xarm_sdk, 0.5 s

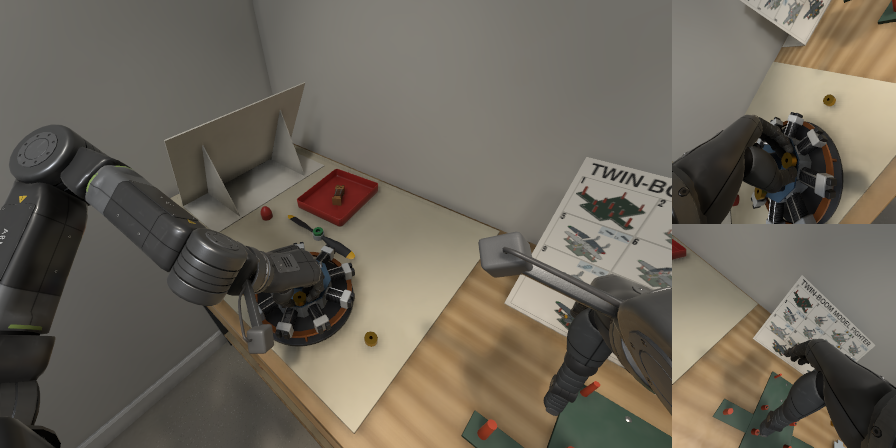R 528 -233 1073, 0 0 -100, 100 0 0, 96, tips 15 -12 123, 21 106 124, 4 106 125, -13 107 122, -28 104 102. L 445 119 938, 7 23 -97, -96 29 0, 20, tips 15 -27 125, 24 -60 125, 6 -62 126, -10 -40 66, -21 -39 60. Base. Camera 282 -162 1398, 51 53 -68, 67 -74 -8
right.set_servo_cartesian([528.2, -232.8, 1073.0, -179.8, -0.1, 90.0])
right.set_gripper_position(850)
right.move_thumb(14.9, -12.0, 123.1)
right.move_index(21.1, 105.6, 124.2)
right.move_middle(3.9, 106.3, 125.3)
right.move_ring(-12.5, 106.7, 121.6)
right.move_little(-28.1, 104.4, 102.2)
left.set_servo_cartesian([445.0, 119.1, 937.7, 180.0, 14.0, -107.1])
left.set_gripper_position(174)
left.move_thumb(14.9, -26.5, 124.6)
left.move_index(23.9, -60.5, 125.4)
left.move_middle(6.3, -61.8, 125.7)
left.move_ring(-9.7, -40.0, 66.0)
left.move_little(-21.0, -38.7, 59.7)
base.move(0.0, 0.0, 0.0)

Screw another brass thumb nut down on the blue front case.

right.set_servo_cartesian([527.5, -231.3, 1073.8, -179.9, 0.0, 90.0])
left.set_servo_cartesian([443.3, 121.1, 937.4, 177.1, 13.1, -158.0])
left.set_gripper_position(23)
left.move_thumb(16.0, -42.9, 120.4)
left.move_index(22.2, -52.6, 122.3)
left.move_middle(6.3, -53.8, 122.4)
left.move_ring(-9.7, -40.0, 63.5)
left.move_little(-20.5, -39.1, 57.3)
